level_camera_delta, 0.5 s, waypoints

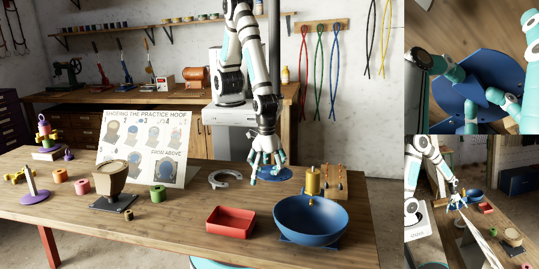R 192 536 1056, 0 100 -3, 92 -2 -40, 36, tips 0 -26 132, 90 -29 145, 16 21 133, -16 21 133, -91 -30 144. Base. Camera 596, -3 33 94, 100 9 0

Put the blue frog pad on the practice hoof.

R411452461470594484485t500503498i499500500m496498497r505497497l501501501 B500500500
